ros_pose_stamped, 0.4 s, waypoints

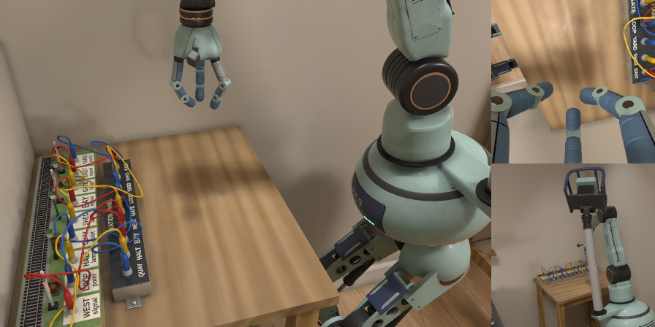R 405 -79 216, 2 0 -100, 70 -72 2, 29, tips 0 -34 147, 15 8 147, -15 9 147. Base. Camera 557 744 612, -24 -80 -55, -96 29 0
pose: {position: {x: 0.4049, y: -0.0794, z: 0.2165}, orientation: {x: 0.926, y: 0.377, z: 0.008, w: 0.006}}
gripper: {position: 0.0294}
thumb: {thumb_x: 0.0000, thumb_y: -0.0340, thumb_z: 0.1467}
index: {index_x: 0.0150, index_y: 0.0085, index_z: 0.1466}
middle: {middle_x: -0.0145, middle_y: 0.0087, middle_z: 0.1467}
base: {forward: 0.0000, left: 0.0000, turn_left: 0.000}

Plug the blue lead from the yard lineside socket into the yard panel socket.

pose: {position: {x: 0.3695, y: -0.0792, z: 0.2205}, orientation: {x: 0.926, y: 0.377, z: 0.001, w: 0.001}}
thumb: {thumb_x: 0.0000, thumb_y: -0.0341, thumb_z: 0.1467}
index: {index_x: 0.0151, index_y: 0.0084, index_z: 0.1465}
middle: {middle_x: -0.0141, middle_y: 0.0083, middle_z: 0.1472}
base: {forward: 0.0003, left: -0.0004, turn_left: 0.000}
